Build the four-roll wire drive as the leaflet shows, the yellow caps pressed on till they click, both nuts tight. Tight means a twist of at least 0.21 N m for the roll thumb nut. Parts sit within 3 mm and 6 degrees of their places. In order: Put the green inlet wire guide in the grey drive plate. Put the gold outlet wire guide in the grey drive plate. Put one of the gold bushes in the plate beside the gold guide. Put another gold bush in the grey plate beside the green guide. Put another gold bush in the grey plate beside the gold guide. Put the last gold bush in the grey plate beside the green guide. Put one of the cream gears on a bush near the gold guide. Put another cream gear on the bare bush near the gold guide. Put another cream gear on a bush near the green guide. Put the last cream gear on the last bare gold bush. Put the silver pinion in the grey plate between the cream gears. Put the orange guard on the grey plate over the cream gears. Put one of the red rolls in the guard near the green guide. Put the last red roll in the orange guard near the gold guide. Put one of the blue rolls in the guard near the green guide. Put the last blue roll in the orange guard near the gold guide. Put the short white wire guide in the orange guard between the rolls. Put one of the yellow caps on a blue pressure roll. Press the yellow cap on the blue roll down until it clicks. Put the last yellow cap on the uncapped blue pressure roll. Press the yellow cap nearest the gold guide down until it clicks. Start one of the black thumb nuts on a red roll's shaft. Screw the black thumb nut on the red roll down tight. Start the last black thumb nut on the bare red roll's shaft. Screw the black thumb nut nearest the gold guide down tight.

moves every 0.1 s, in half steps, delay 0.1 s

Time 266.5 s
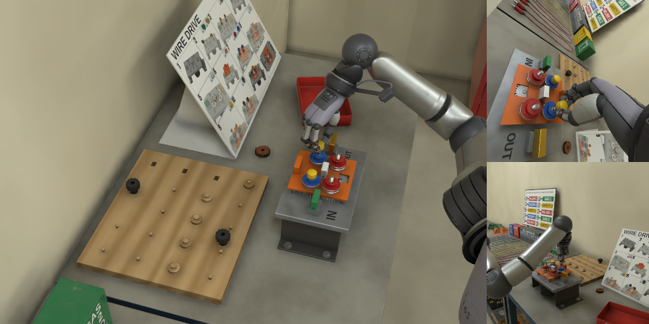C545 R539730496500600500421500439011t512527604i520552605m504551605r492536546e615725493

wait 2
R501502498503500504500
R501506498504500505500
R503510499505500507500
R503512499505500507500
R500512500
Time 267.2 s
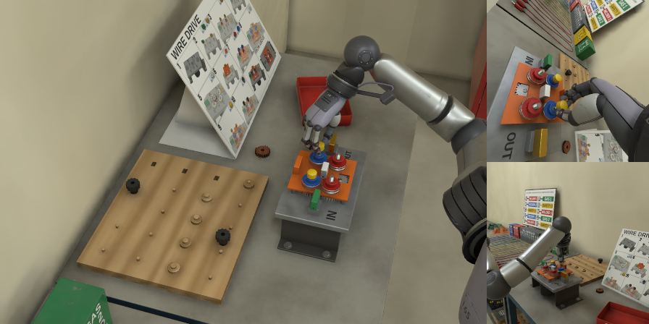C545 R540731496498600502421499439011t512527604i520552605m504551605r492536546e617726492

R500510500
R498508499
R499506497
hold
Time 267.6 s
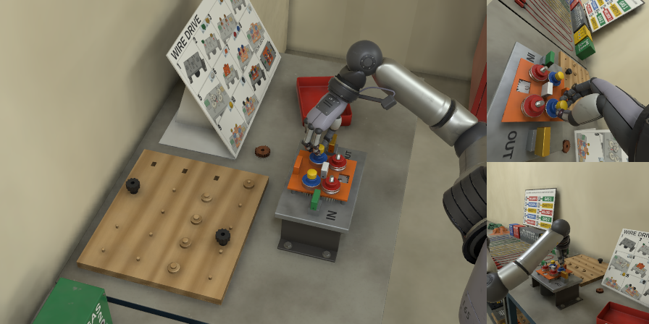C545 R540733496496600503421498439011t512527604i520552605m504551605r492536546e618727491

hold
hold
R499502497e496508498
R499504497t501509498i499496499m500496499
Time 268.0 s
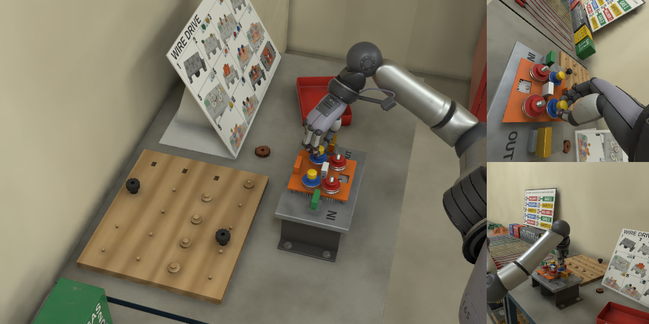C545 R540734496496600503421498439011t512527604i520552605m504551605r492536546e618727491

Rt500503499i500499499m500499499
Rt500499500i500501500m500501500
Rt500498500i500502500m500502500
Rt500498500i500502500m500502500
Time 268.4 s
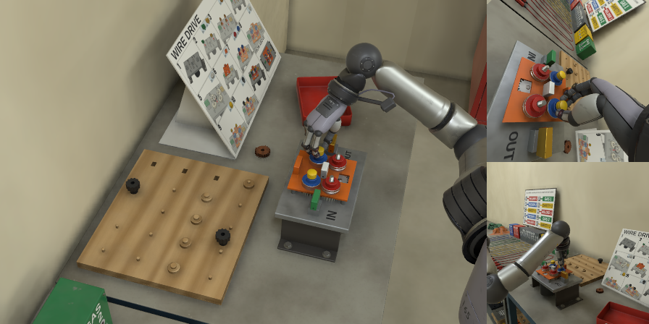C545 R540734496496600503421498439014t512526604i520553605m504552605r492536546e618728491

Ri500502500
hold
Rm500502500r500499502
Rt501499500r500499504
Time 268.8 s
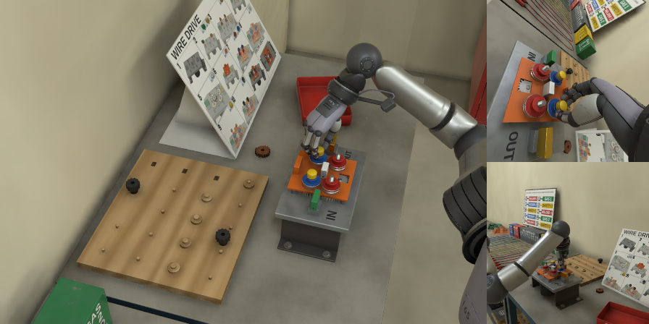C545 R540734496496600503421498439017t512524604i520555605m504554605r492536546e618728491

Rt501498500m501502500r500499504
Ri500501500r500499505
Rr500499505
hold
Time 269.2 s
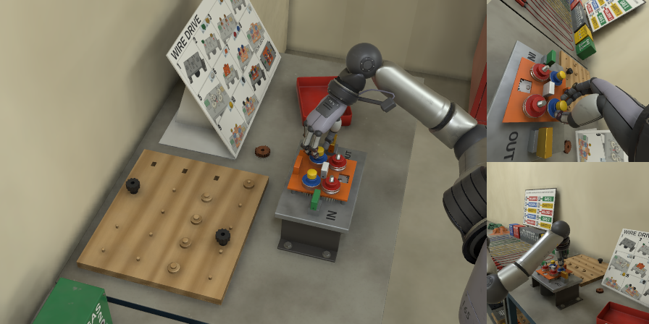C545 R540734496496600503421498439020t512523604i520556605m505556605r492534552e618728491

Rr500500503
hold
R498492499498500495500
R498486499494500490500t500503500i500498500m500497500
R496480498t500502500i500500501m500499500
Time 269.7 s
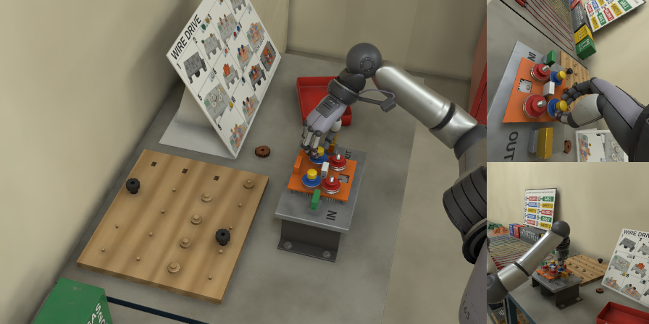C545 R540734496496600503421499439021t512523604i520556605m505556605r492534555e618728491

R495480497t501507499i500498500m500497499r500500498
Rt500499500i500501500m500499500r499500500
R499492497t500504499i500497499m500497499r500500499
Rt500499501i500498500m500500501r500500501
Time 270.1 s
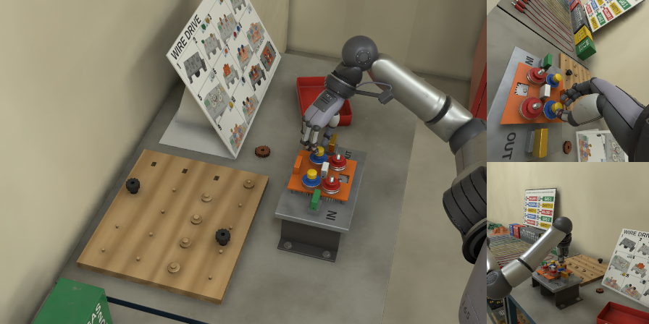C545 R539731496500600500421500439014t513527604i520555605m505553605r492534555e615726493

Rt500502500i500499500m500499500
Rt500499501i500499501m500498501
Rt500503500i500496500m500495500
hold
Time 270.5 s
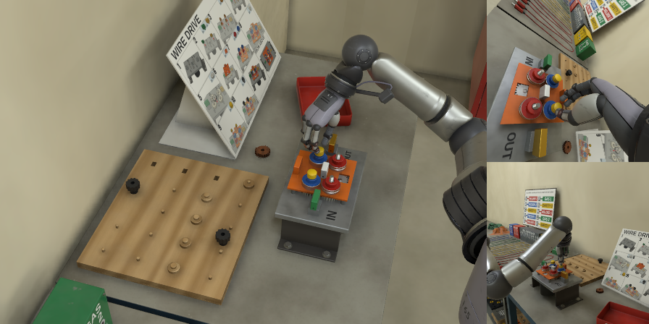C545 R539731496500600500421500439013t513527604i520553605m505552605r492534555e615726493

Rt500504500i500494500m500495500
Rt500503500m500495500
Rt500503500i500495500m500495500
Rt500503500i500494500m500496500
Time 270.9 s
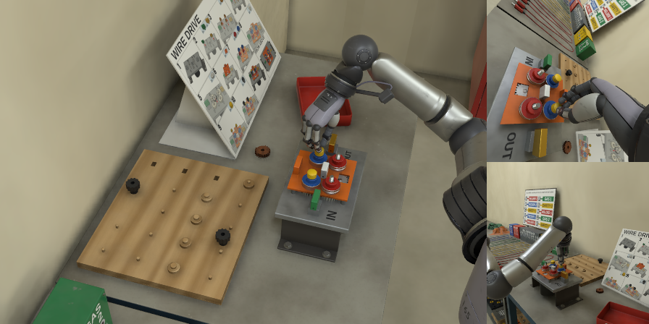C545 R539731496500600500421500439003t513531604i520547606m505545605r492534555e615726493

R498500499t500504500m500497500
R498504499
R498508499t500504500
R499510497t500503499i499497499m500498499
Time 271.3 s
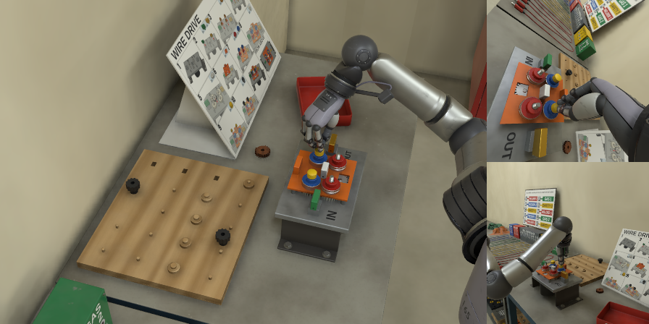C545 R539731496500600500421500439000t513534604i520543606m505542605r492534555e615726493

R499512497t500507497i499494498m499496498r500500498
R499514497
R498516499r500500497
R498516499t501507498m500497499
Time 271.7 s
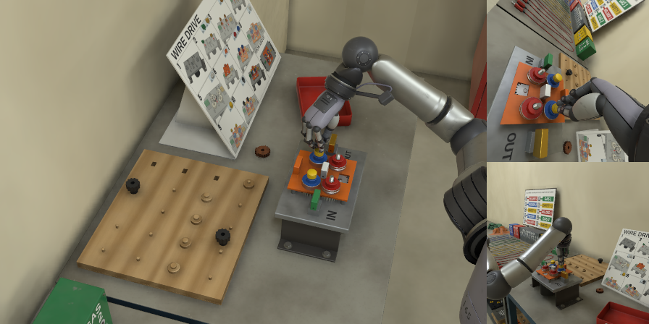C545 R539732496499600501421500439000t512534604i520540605m505540604r492534554e616726493

R498518499r500500498
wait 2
R490490497498502499500
R480468494500504500500m500498499r500501499
R456464485502510501500t501500500i500504501m500505501r500501500
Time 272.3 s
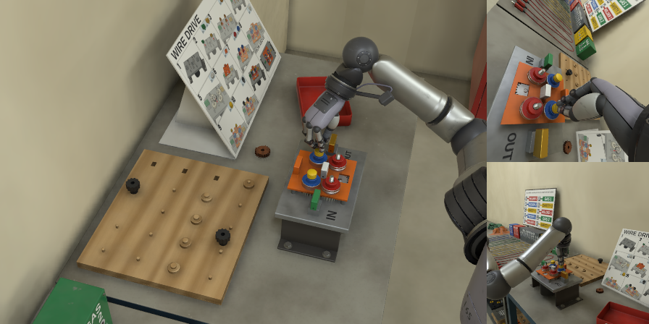C545 R539732496500600501421500439000t512534604i520540605m505540604r492534552e616726493

R432474475502514501500t500488500i501516502m501515501r500500503
R407496466500520500500t500479500i500524501m501523501r500499504
R390508463499524502500t500480500i501519500m500518500r500499504
R379516462500526500500i499513499m499514500
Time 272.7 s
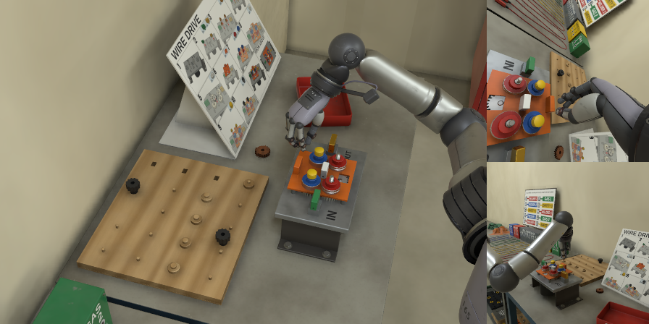C545 R531727493500600501417500444006t513529604i521547607m506548605r492534553e609720496

R378518461499526502500i499507499
R378522461499528502500m500504500
R378524461501528503500
R378526461502528501500
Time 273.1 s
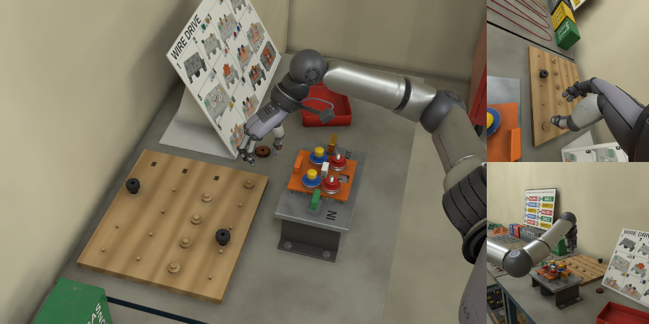C545 R507731486500600500409500459040t513513604i520565605m505566606r492534556e597711499

R378528461502526501500
R379530462499526502500
R379532462499526502500
R379530462501528503500
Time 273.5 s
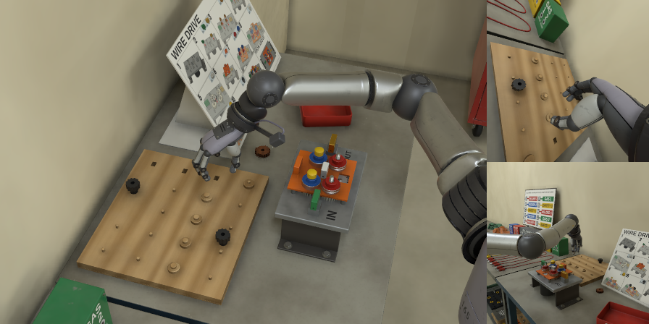C545 R486736480501600500403501475041t513512604i520566605m505566606r492534556e580701497

R379530462501528503500
R382528461501526503500
R387528464501524503500
R403524468501522503500
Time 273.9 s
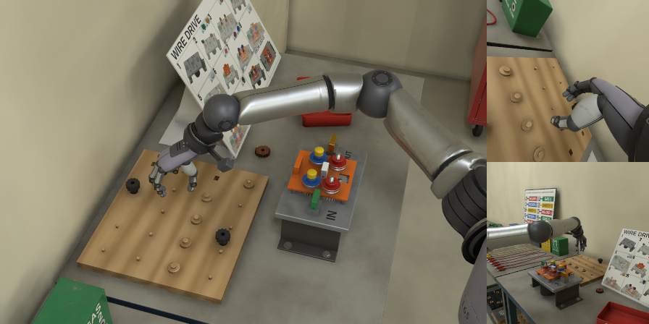C545 R467741474501600500401501489041t513512604i520566605m505566606r492534556e561693488

R425518475502518501500
R456510485
hold
R496498498
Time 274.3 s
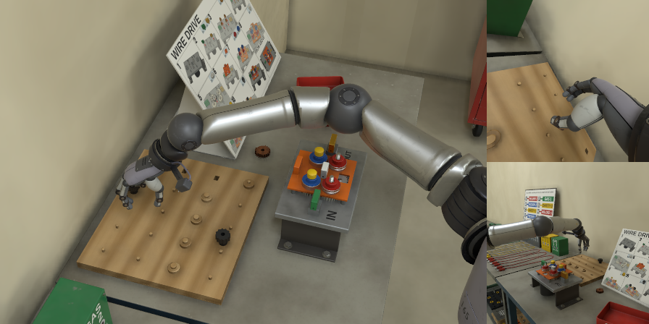C545 R450745469501600500400501502041t513512604i520566605m505566606r492534556e547692476

R501498498499500502500
R501498498
hold
B500499500
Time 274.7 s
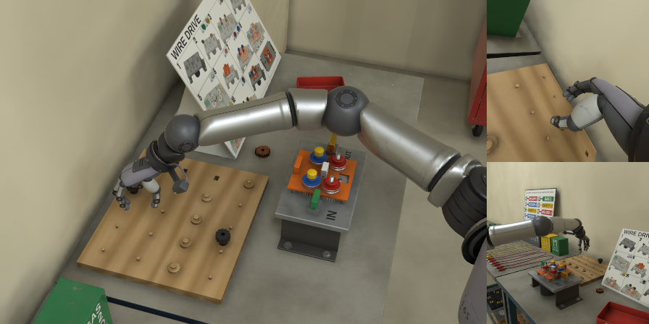C545 R449745469500600500400500502041t513512604i520566605m505566606r492534556e546692476

B500490500
B499475500
B499460501
B499453501
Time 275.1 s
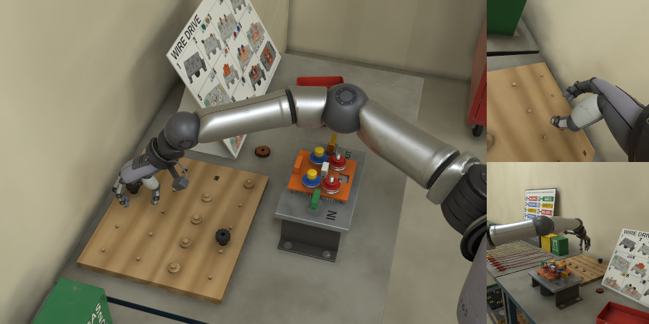C545 R448745472500600501400500502041t513512604i520566605m505566606r492534556e546692480

B499453500
B499462500
B499478500
hold
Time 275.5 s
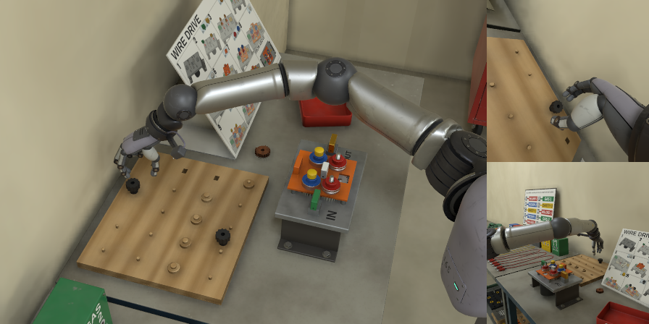C545 R446746493500600499400500502041t513512604i520566605m505566606r492534556e544692499

hold
hold
hold
hold
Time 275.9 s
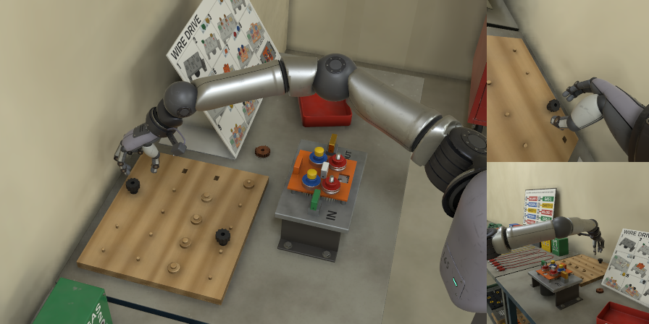C545 R447745493500600500400500502041t513512604i520566605m505566606r492534556e544692500

hold
hold
R487496500
R474498502
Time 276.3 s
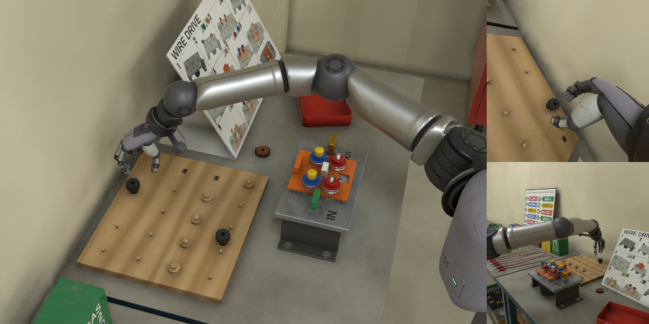C545 R447745494500600500400500502041t513512604i520566605m505566606r492534556e544692501

R469510503
R474522502
R486528501
R496528500
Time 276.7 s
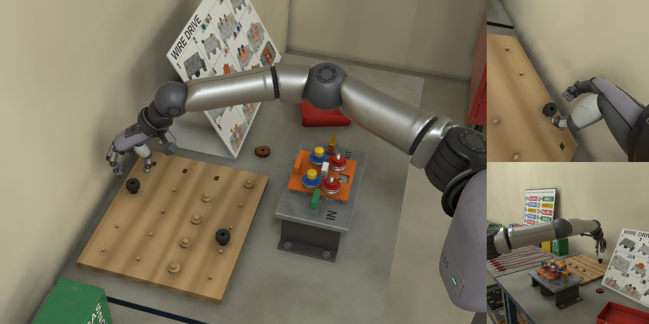C545 R442747494501600500400501502041t513512604i520566605m505566606r492534556e539694495

R500518500
hold
hold
hold
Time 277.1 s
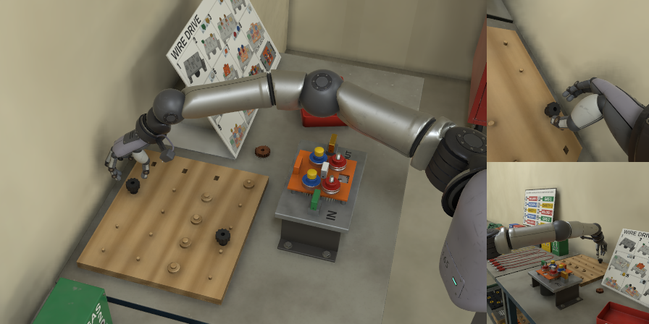C545 R441751495500600500400500502041t513512604i520566605m505566606r492534556e538697494

hold
hold
R504498497
R505496498
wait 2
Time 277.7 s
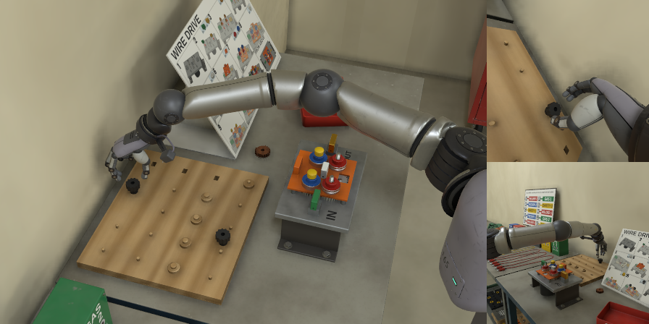C545 R441751495500600500400500502041t513512604i520566605m505566606r492534556e538696494

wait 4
R500514500t500503500i500499500m500498500
R500530500t501509499i500496500m500496499r500500499
R500538500t500503500i500499500m500498500r500500499
R500532500t500509499i500496499m500496499
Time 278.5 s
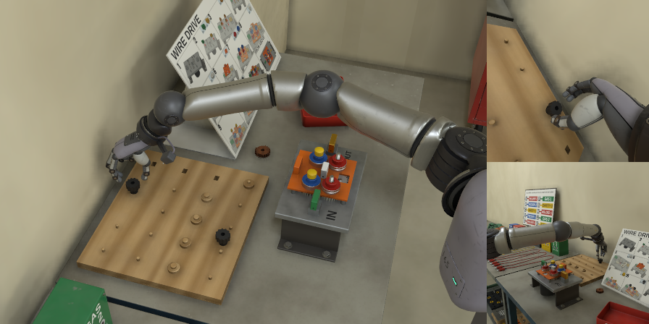C545 R441753495500600500400500502037t513515604i520565605m505565605r492534556e538698494

R501520498t499498501i500499500m500499500r500500501
Rr500500501
Ri500501501
R503498499t500504500i500497500m500496500
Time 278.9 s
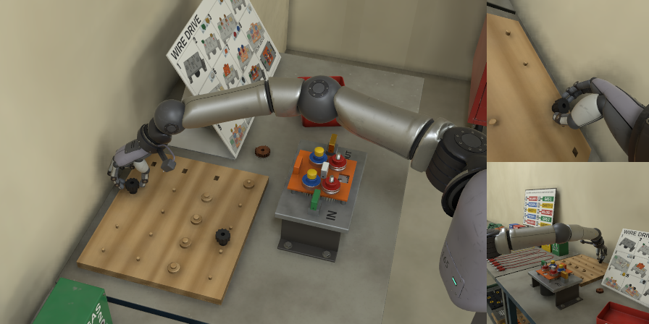C545 R441758495500600500400500502032t512518605i520562605m505562605r492534556e537700493

Rt500506500i500495500
Ri500494500m500495501
Rt500501500i500499500m500500501
Rt501506498i500498499m500498499r500500499
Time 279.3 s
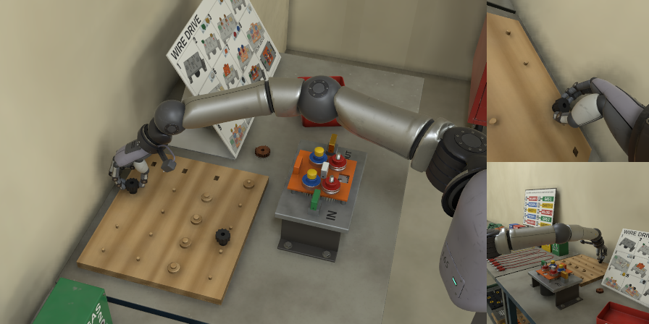C545 R441758495500600500400500502026t512520605i520559605m505559605r492534556e537700494

Rt501513497i500495499m500495498r500500497
Rt502517495i499492498m500492497
hold
Rt501515495i499491497m499491497r500500498
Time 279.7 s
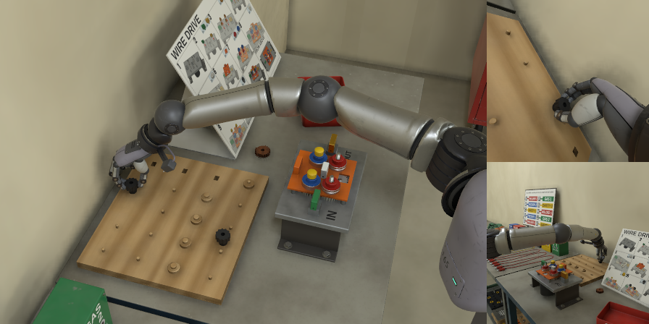C545 R441758495500600500400500502022t513523604i520558605m505558605r492534554e537700494

Rr500500498
Ri499491498r500500498
Rr500500498
R501494498
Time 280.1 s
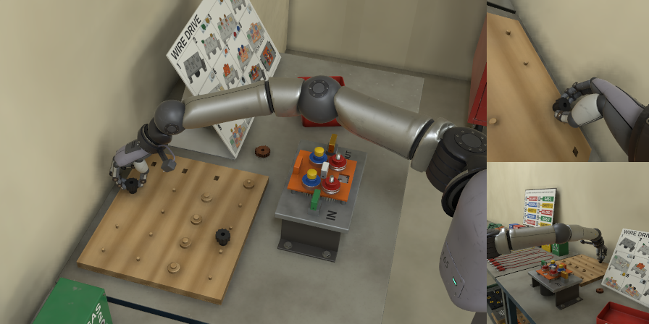C545 R441758495500600500400500502021t512524604i520557605m505557605r492534551e537700494

R501474498r500500498
R505450496500496500500
R517426489500484500500
R531416480500466500500r500501499
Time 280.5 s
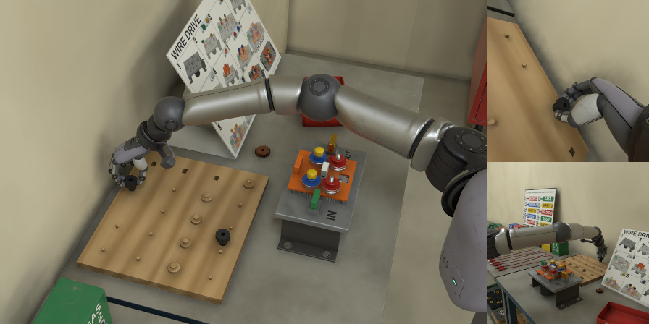C545 R441756495500600500400500502021t512524604i520557605m505557605r492534549e538698494

R547426468500446500500
R557444458500432500500e538494543
R564460453500424500500e537506541
R566466454500420500500m501493498r500501499
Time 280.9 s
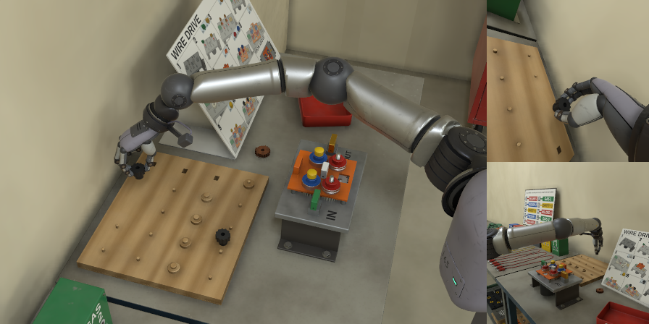C545 R447742490500600500403500474021t512524604i520557605m504557605r492535548e543693500

R567470452500418500500
R567472452500418500500
R568474450498418499500
R567474452498418499500
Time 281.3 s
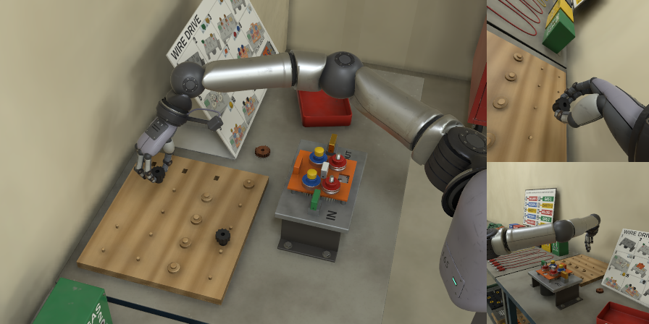C545 R459737482500600501427500432021t512524604i521557605m505557605r492536547e548694505

R567474452498418499500
R567474452501418498500
R568472450501418498500
R568472450501418498500e486500488
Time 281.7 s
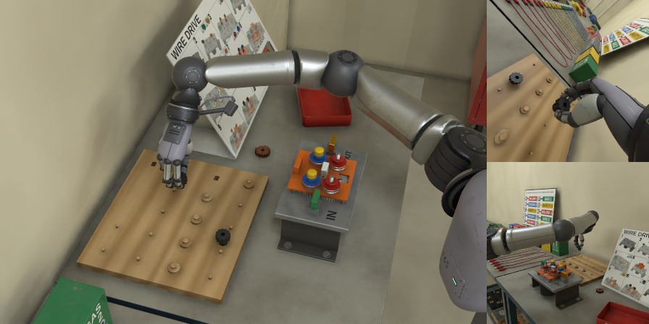C545 R470733474499600500469500405021t512524604i521557605m505557605r492536547e548693505

R567474452499418497500
R567476452499418497500
R567474452499418497500
R566474449500418500500
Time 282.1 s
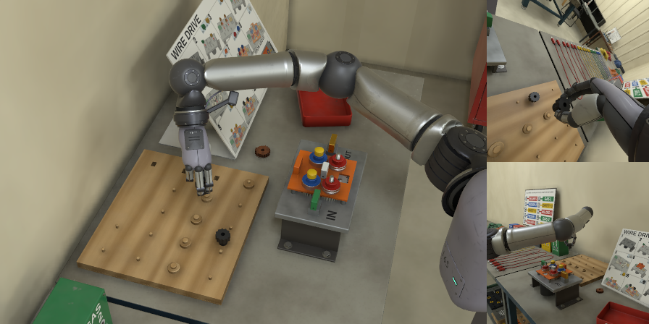C545 R481728467499600500512501401021t512524604i521557605m505557605r492536547e546693503

R565474451500418500500
R564474453500420500500
R559476459501428498500
R549480465501440498500
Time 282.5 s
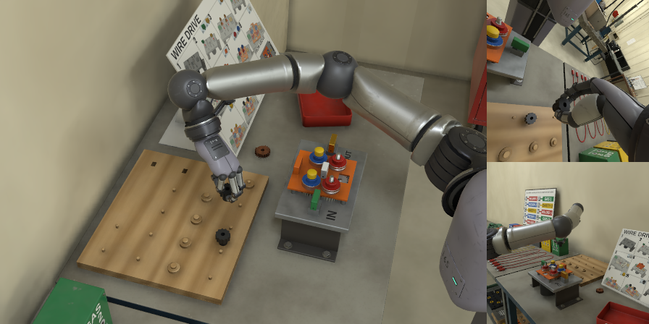C545 R494723458499600500564501423021t512524604i521557605m505557605r492536547e544690500

R533488477501462498500
hold
hold
R501498498
